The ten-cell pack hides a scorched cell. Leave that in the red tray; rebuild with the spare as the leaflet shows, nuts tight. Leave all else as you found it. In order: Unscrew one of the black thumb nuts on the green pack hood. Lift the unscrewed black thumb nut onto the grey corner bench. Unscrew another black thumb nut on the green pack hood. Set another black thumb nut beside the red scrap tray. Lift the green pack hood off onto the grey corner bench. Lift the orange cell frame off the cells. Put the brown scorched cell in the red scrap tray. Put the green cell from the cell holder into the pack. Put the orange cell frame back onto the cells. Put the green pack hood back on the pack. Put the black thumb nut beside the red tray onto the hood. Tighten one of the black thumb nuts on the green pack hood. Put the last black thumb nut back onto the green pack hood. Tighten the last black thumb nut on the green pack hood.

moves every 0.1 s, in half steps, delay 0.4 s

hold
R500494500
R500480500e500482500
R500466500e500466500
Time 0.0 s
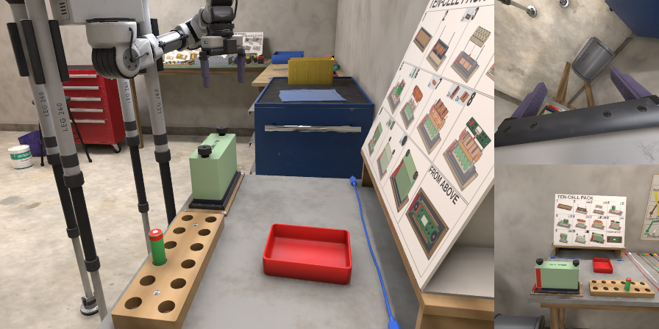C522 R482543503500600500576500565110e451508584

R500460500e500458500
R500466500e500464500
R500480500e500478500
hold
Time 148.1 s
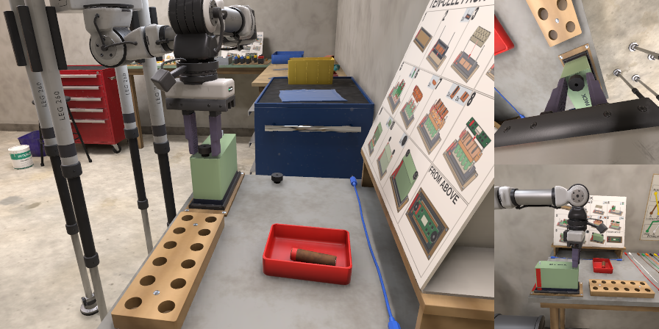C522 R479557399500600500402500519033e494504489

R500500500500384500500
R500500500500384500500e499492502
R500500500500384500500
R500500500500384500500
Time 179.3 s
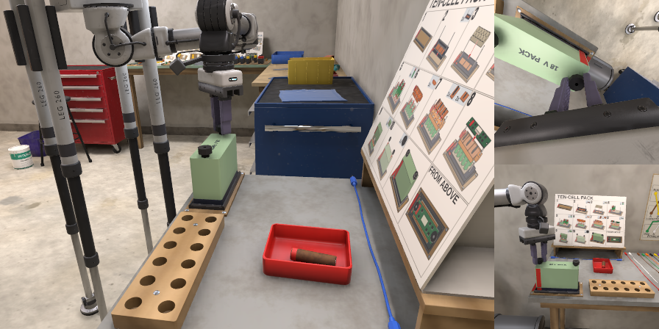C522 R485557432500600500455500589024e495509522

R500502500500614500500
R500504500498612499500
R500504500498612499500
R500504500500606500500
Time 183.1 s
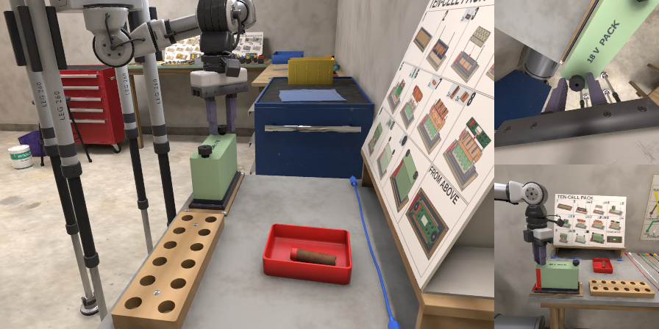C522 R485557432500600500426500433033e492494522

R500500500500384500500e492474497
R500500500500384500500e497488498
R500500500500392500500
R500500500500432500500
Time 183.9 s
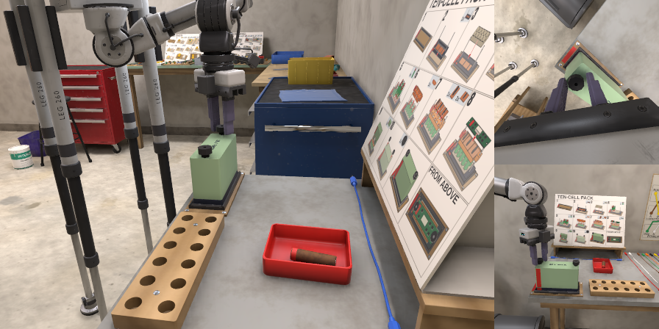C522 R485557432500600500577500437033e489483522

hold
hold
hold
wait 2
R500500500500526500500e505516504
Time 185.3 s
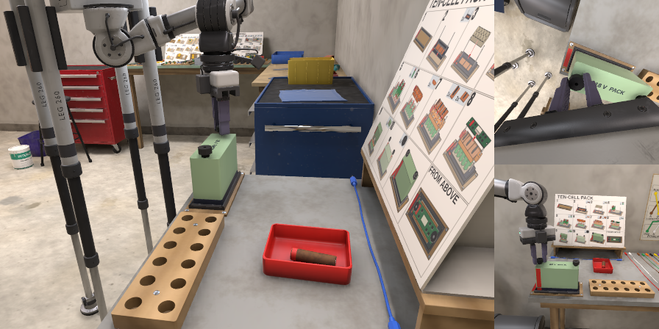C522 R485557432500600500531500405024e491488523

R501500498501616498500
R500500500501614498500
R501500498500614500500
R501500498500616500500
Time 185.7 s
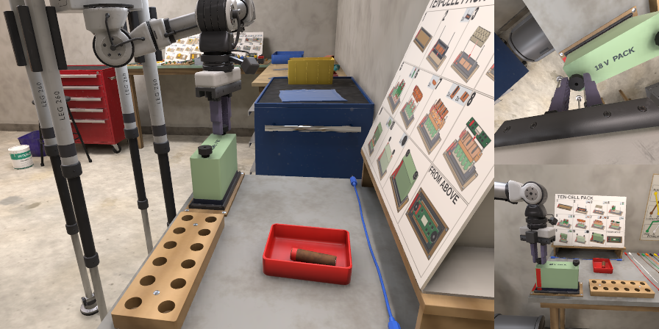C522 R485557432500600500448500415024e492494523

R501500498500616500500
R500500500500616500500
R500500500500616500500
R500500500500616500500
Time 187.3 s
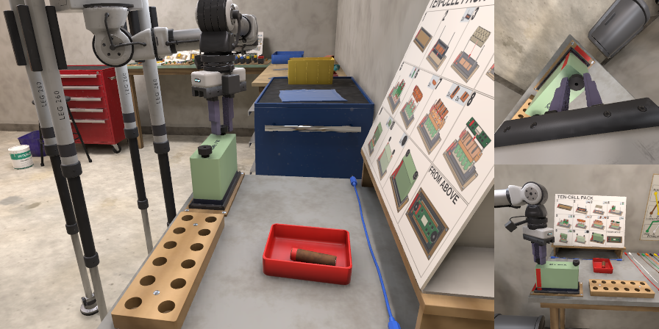C522 R485557432500600500577500564024e495509522

hold
hold
hold
hold
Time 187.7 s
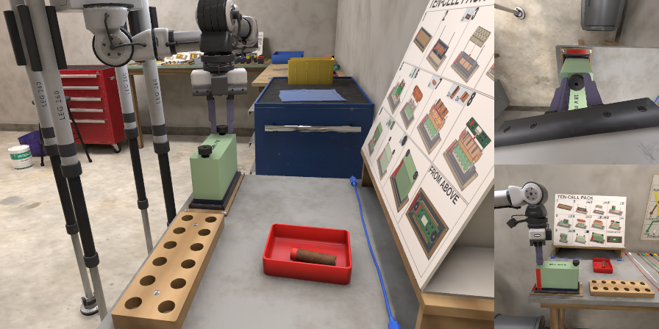C522 R485557432500600500600500508024e495511522

R502496501
hold
hold
R500496500498500499510
R500496500498500499509
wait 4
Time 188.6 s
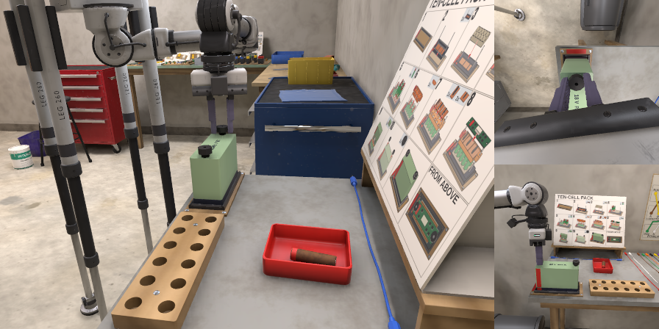C522 R485557432500600500600500507024e495511522

R500502500500474500500e500504500
R500500500500428500500
R500500500500396500500
R500500500500386500500
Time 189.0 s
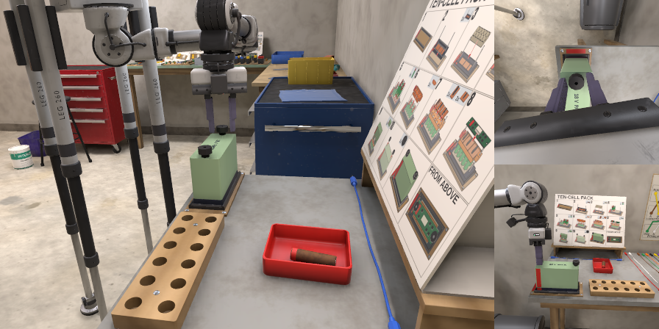C522 R485556432500600500600500507033e495510522

R499500502499384502500
R500500500499384502500
R500500500499384502500e500494497
R500500500500384500500
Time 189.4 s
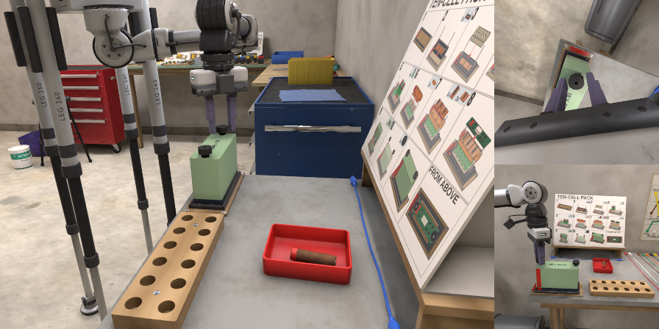C522 R485557432500600500586500551033e495510522

R499500502500384500500
R499500502499384502500
R502500501499384502500
R502500501500384500500
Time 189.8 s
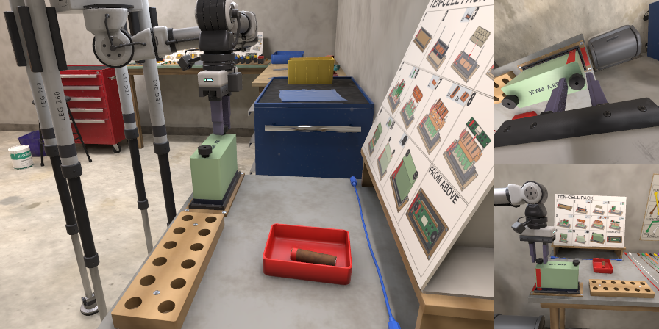C522 R485557432500600500517500599033e495507522

R500500500500384500500
R498500499500386500500
R500500500499386502500
R501500498499384502500
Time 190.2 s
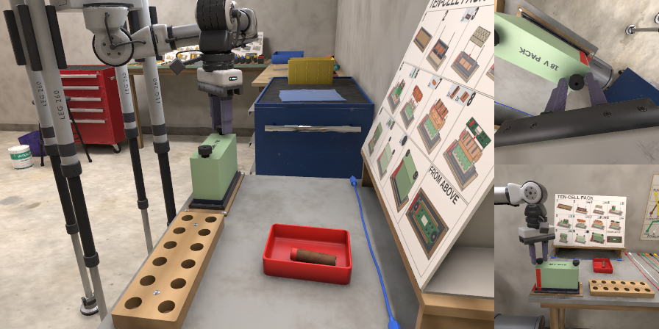C522 R485557432500600500435500576033e494504523

R500500500500384500500
R500500500500384500500
R500500500500384500500e496484502
R500500500500384500500
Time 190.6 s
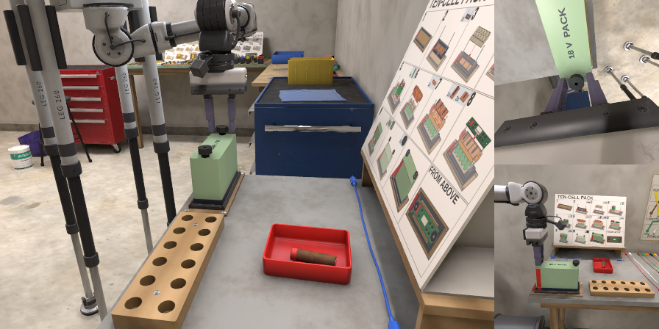C522 R485557432500600500400500500033e494500523

R500498500500384500500
R500498500500384500500
R500500500500386500500
R500500500500386500500
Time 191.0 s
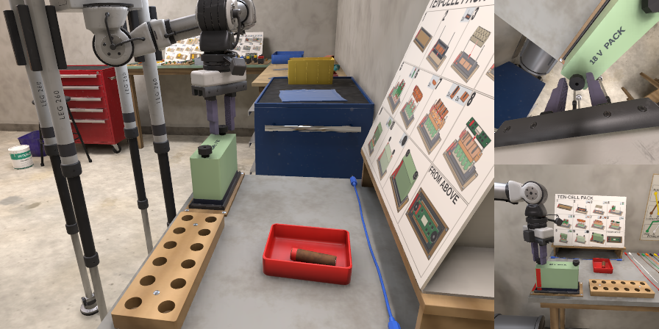C522 R485557432500600500436500423033e493495523

R500500500500384500500
R500500500500384500500e491472498
R500500500500410500500
R498500499500456500500
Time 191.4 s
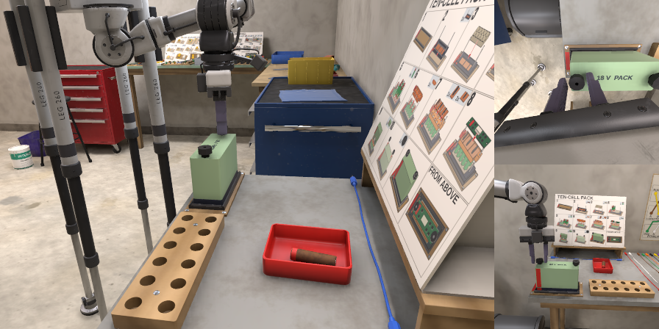C522 R485557432500600500517500401033e491489522

hold
hold
hold
hold
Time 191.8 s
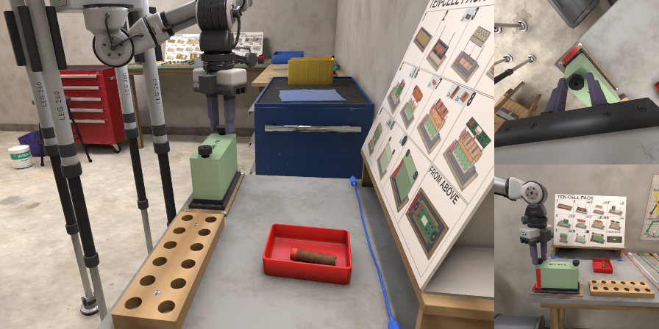C522 R485557432500600500582500443033e489483522

hold
R502502501
hold
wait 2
R500500500500500500488
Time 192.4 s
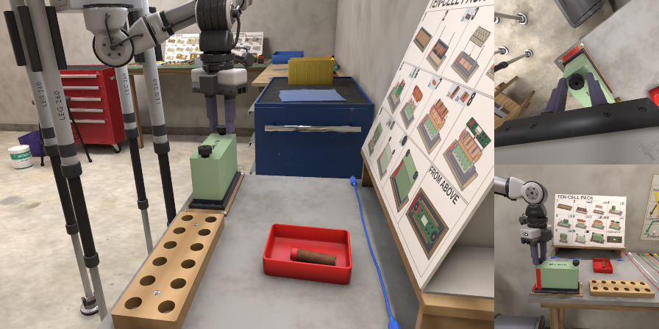C522 R485557432500600500585500447033e489483521

hold
hold
hold
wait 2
R500500500500526500500
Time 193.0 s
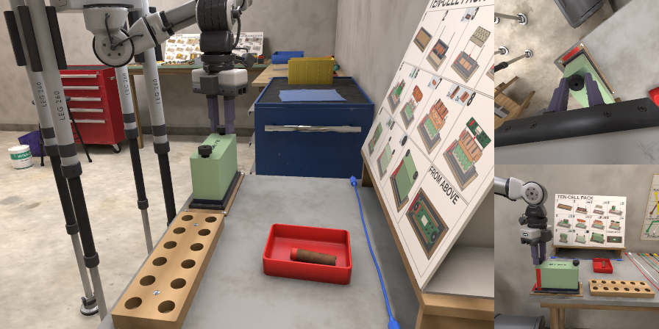C522 R485557432500600500585500447024e489483522

R500500500500572500500
R500500500500604500500
R500500500500614500500
R500500500500616500500
R500500500500616500500e510538503
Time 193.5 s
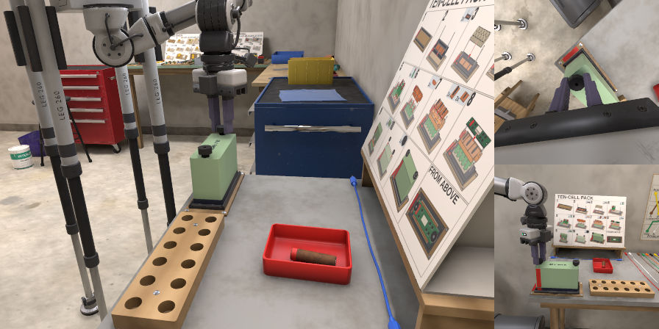C522 R485557432500600500576500435024e489483522

R500500500500616500500
R500500500500616500500
R499500502500616500500
R499500502500614500500
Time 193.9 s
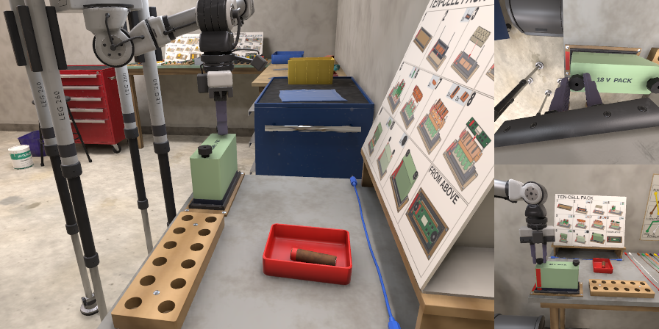C522 R485557432500600500501500400024e491489523

R500500500501614498500
R500500500501616498500
R500500500500616500500
R500500500500616500500
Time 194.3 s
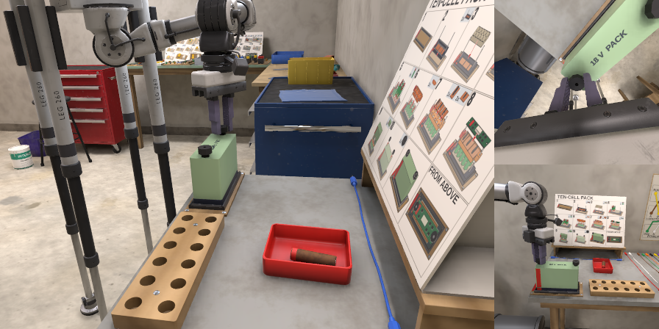C522 R485557432500600500424500435024e493496523

R502500501501616498500
R502500501501616498500
R502500501500616500500e503524500
R500500500500616500500
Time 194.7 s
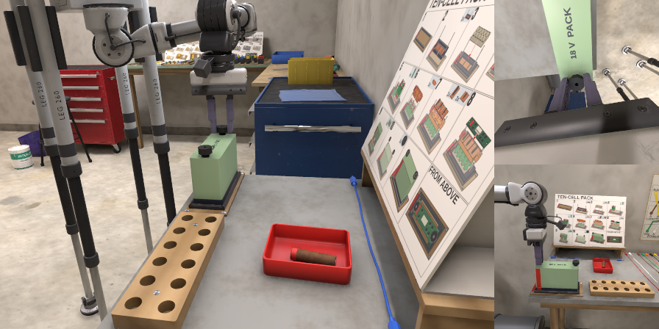C522 R485557432500600500401500515024e494500523

R500502500500616500500
R500502500500616500500
R502502501500616500500
R502502501500616500500
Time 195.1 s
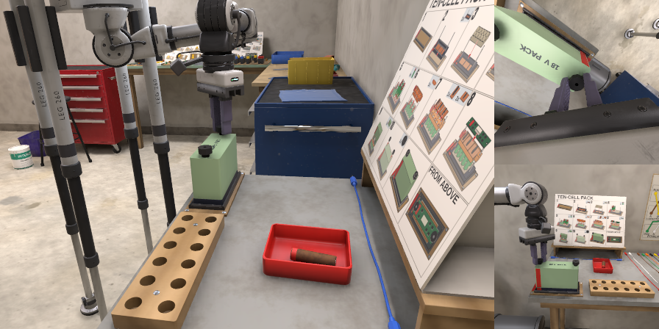C522 R485557432500600500448500586024e494504523

R500502500500614500500
R501502498498614499500
R501502498498616499500
R501502498501616498500
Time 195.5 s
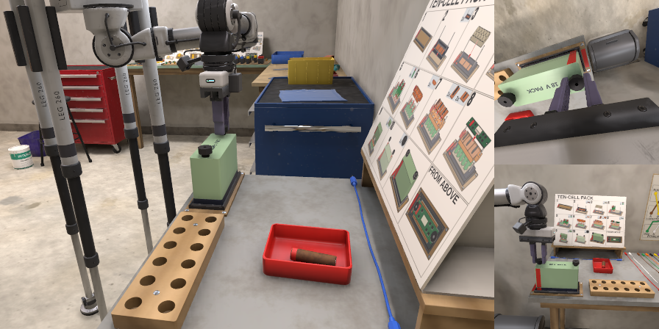C522 R485557432499600500532500595024e495507522

R501502498501590498500
R500502500498544499500
hold
R501502498500502500500
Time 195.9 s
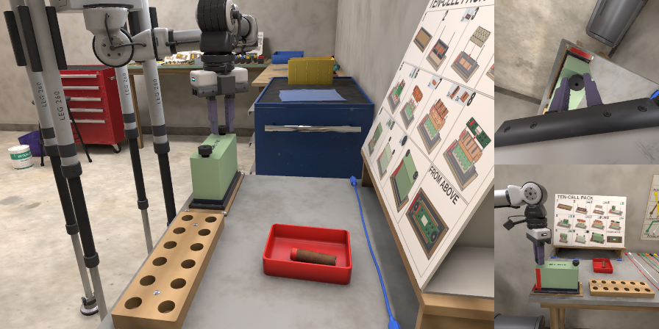C522 R485557433500600500593500537024e495510522

hold
hold
R500500500
hold
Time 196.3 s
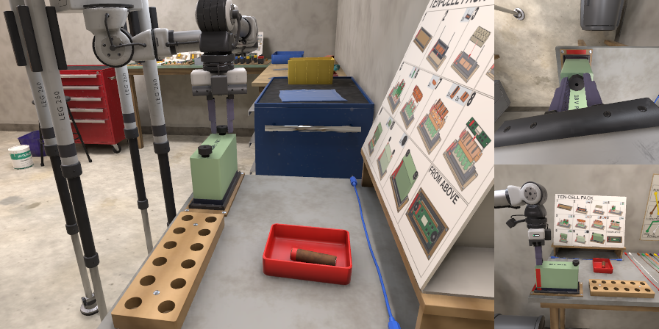C522 R485557433500600500600500508024e495511522

hold
hold
R500500500500500500510
R500500500500500500509
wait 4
R500500500500482500500
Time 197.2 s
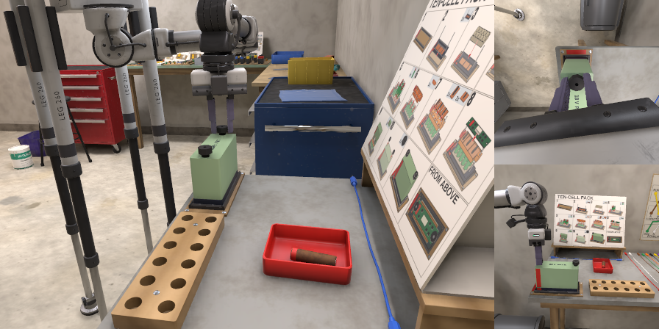C522 R485557433500600500600500507024e495511522

R500500500500438500500
R500502500500404500500
R500502500500392500500
R500500500500388500500
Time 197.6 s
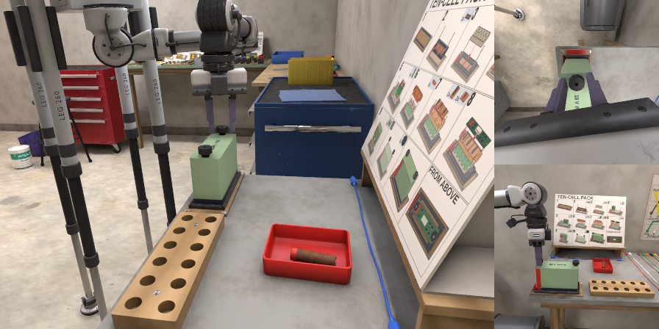C522 R485557433500600500600500509033e495511522

R500498500500388500500
R500498500499388502500
R500500500499388502500
R500500500500388500500e499490502
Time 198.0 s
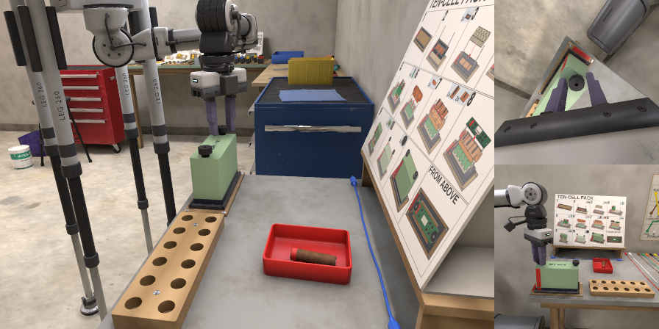C522 R485557433500600500570500571033e495509522

R500500500500390500500
R500500500500390500500
R500500500500388500500
R500500500500388500500
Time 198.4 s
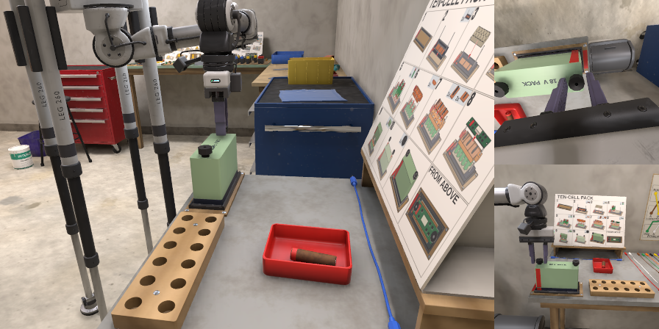C522 R485557433500600500494500600033e494505523

R500500500500388500500
R500500500499388502500
R500500500497390500500e496484505
R500498500500390500500
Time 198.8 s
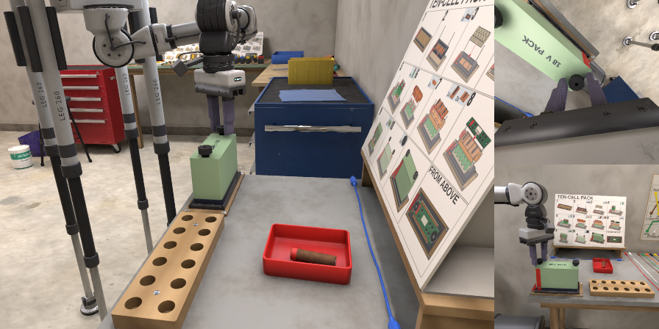C522 R485557432500600500422500562033e494502523

R500498500500388500500
R500500500500388500500
R500500500500390500500e496482499
R500500500500390500500
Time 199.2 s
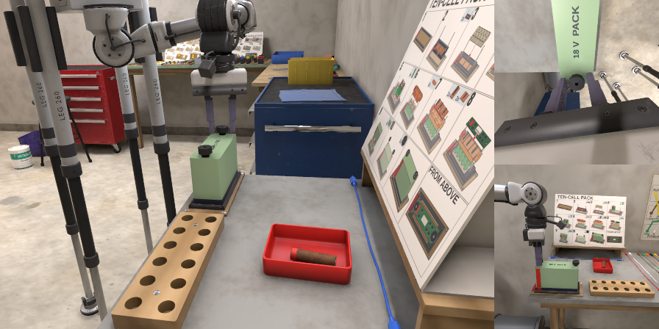C522 R485557433500600500401500484033e493498523

R500500500500388500500
R500500500500388500500
R500498500500388500500
R500500500500406500500
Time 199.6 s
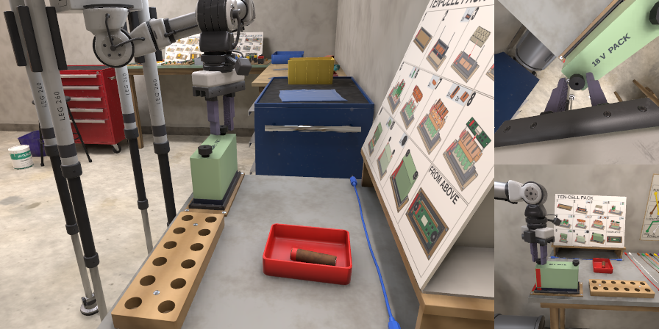C522 R485557433500600500446500416033e492493523

R500500500500450500500
R500500500500486500500
hold
hold
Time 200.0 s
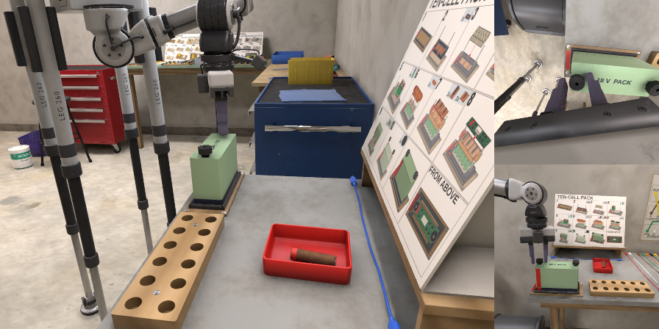C522 R485557433500600500525500403033e490487522

R500500500500500500488
hold
hold
hold
hold
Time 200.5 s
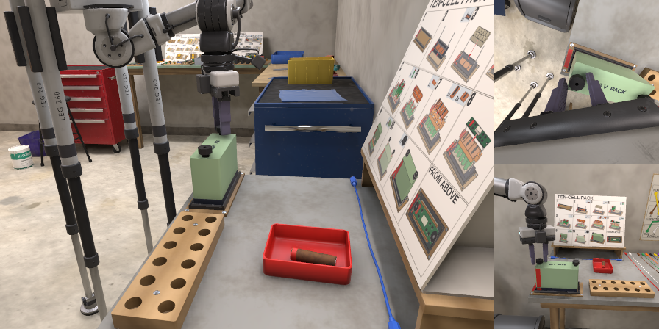C522 R485557433500600500538500408033e490485522

hold
R500500500500518500500
R500500500500560500500
R500500500500596500500
R500500500500610500500e510536503
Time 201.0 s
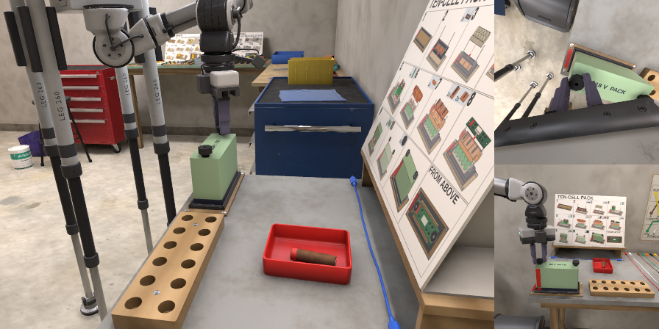C522 R485557433500600500538500408024e490485522

R500500500500612500500
R500500500500612500500
R500500500500610500500
R500500500500610500500
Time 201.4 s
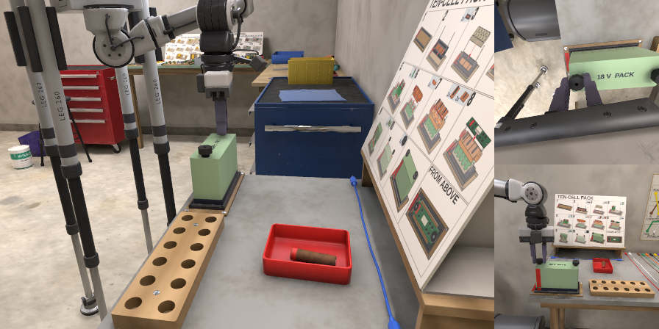C522 R485557433500600500488500401024e491488522

R500500500500612500500
R500500500500612500500
R500500500500612500500
R500500500500612500500
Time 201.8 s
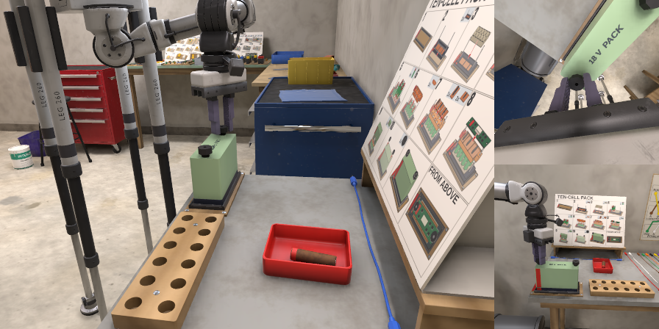C522 R485557432500600500419500442024e492494523

R500500500500612500500
R500500500500612500500
R500500500500612500500
R500500500500612500500
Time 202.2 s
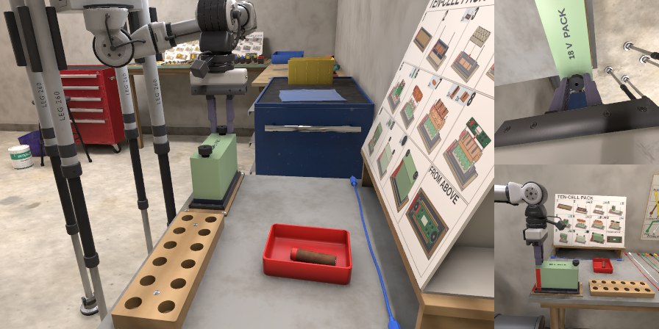C522 R485557432500600500402500522024e493499523

R500500500498612499500
R500500500498612499500
R500500500500610500500
R500500500500610500500
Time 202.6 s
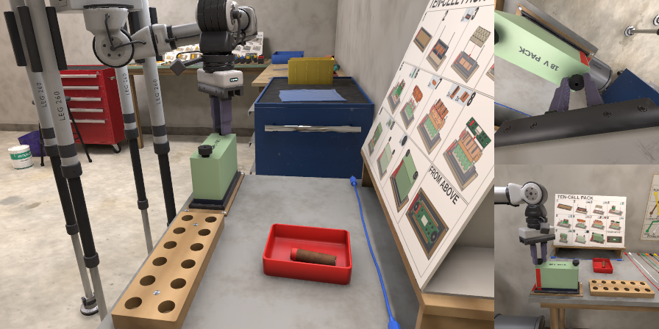C522 R485557432499600500451500587024e494503523

R500500500500612500500e502522497
R500500500500612500500
R500502500500612500500
R498502499498612499500
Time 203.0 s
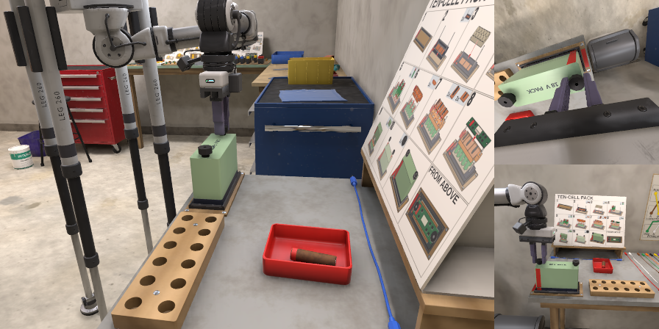C522 R485557432500600500532500595024e494506522

R500502497498594499500
R500502497500552500500
hold
hold
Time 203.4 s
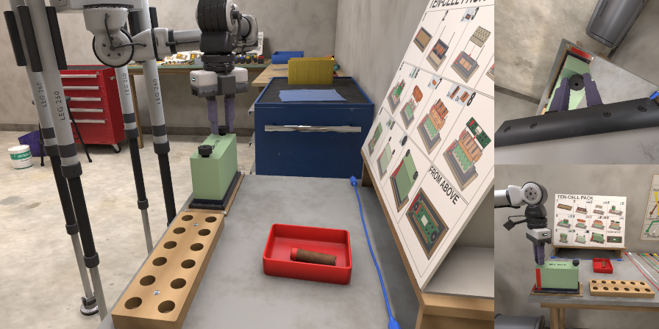C522 R485557433500600500592500539024e495510522

R500500500500500500500
hold
hold
hold
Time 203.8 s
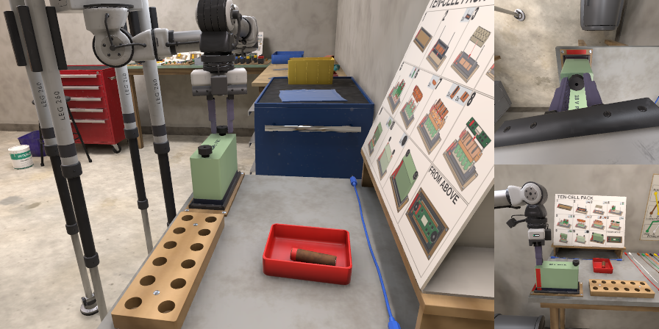C522 R485557433500600500600500507024e495511522

R500500500500500500510
R500500500500500500509
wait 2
R500500500500498500500
R500500500500470500500
R498500499500426500500
R498500499500398500500
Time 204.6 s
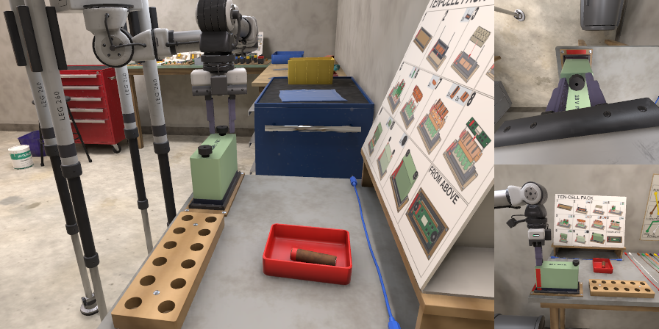C522 R485557432500600500600500506034e495511522

R500502500500390500500
R500502500500388500500
R500500500500388500500
R500498500500388500500
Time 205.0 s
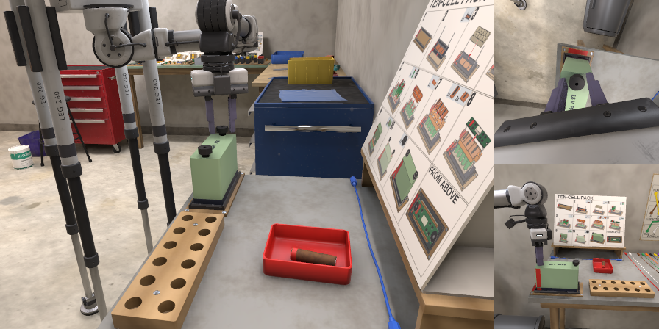C522 R485557432500600500595500532033e495510522

R500500500500388500500e499490502
R500500500499390502500
R500500500499390502500
R502500501500388500500
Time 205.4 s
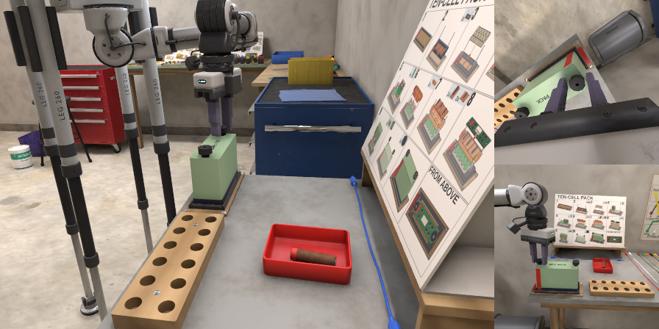C522 R484557432500600500540500592033e494507522

R500500500500388500500
R500500500500388500500
R500500500500388500500e499488502
R500500500500390500500
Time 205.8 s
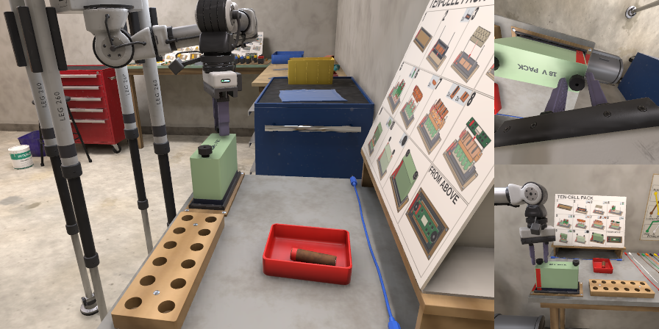C522 R484557432500600500459500591033e494504523

R500500500500390500500
R500500500500388500500
R500498500498388499500
R500500500498388499500
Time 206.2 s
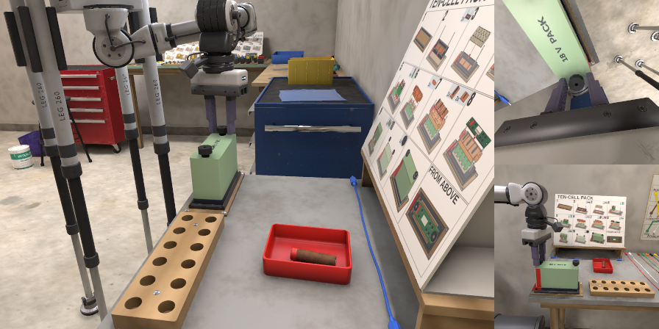C522 R485557432500600500405500530033e494500523

R500500500499388502500
R500500500499390502500
R501500498500390500500
R498500499500388500500
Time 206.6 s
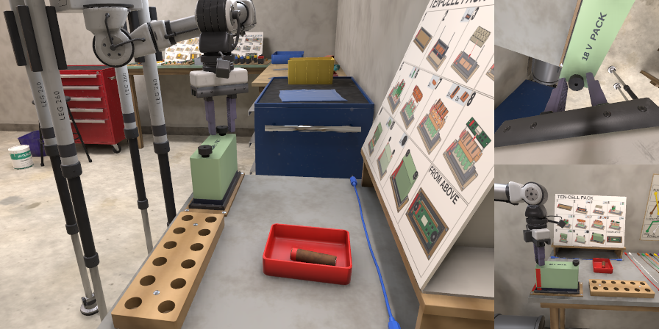C522 R485557432500600500414500449033e493495523

R498498499500388500500e492476497
R500500500500418500500
R500500500500464500500
R500500500500492500500
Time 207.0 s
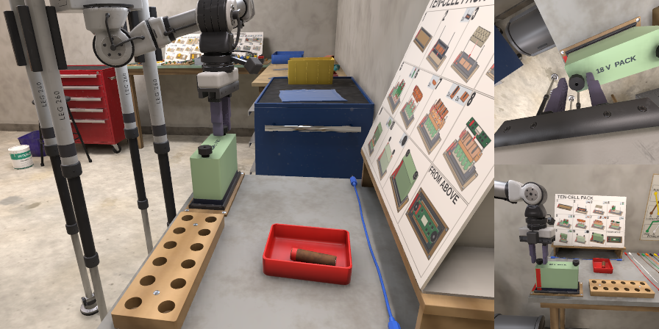C522 R485557432500600500480500402033e491490523

hold
R500500500500500500477
hold
hold
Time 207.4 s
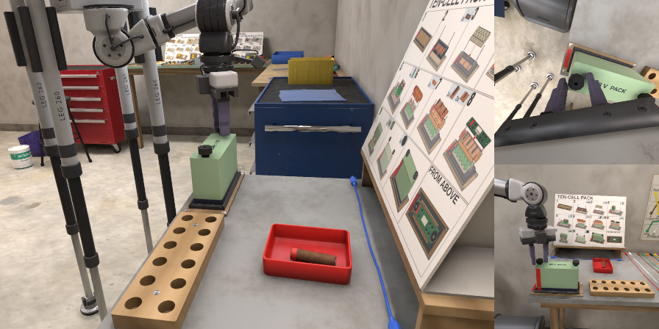C522 R484557432500600500537500407033e490486522

hold
hold
hold
hold
R502500501500530500500
